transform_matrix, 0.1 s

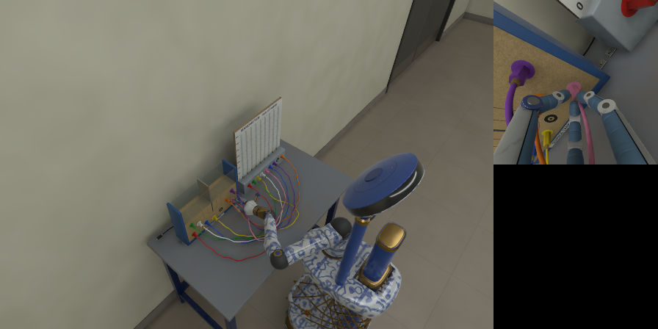R 670 100 69, 95 2 -30, -30 -2 -95, 10, tips 0 -19 147, 8 5 149, -10 4 149. Base. Camera -265 1007 1768, 47 -50 -72, -75 -66 -3
matrix: 0.029 -0.296 0.955 0.670 -1.000 -0.018 0.025 0.100 0.010 -0.955 -0.297 0.069; gripper: 0.010; thumb: 0.000 -0.019 0.147; index: 0.008 0.005 0.149; middle: -0.010 0.004 0.149
base: 0.000 0.000 0.000

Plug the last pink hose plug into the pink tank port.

matrix: 0.030 -0.297 0.955 0.658 -1.000 -0.017 0.026 0.098 0.009 -0.955 -0.297 0.073; gripper: 0.019; index: 0.018 0.010 0.146; middle: -0.017 0.010 0.146
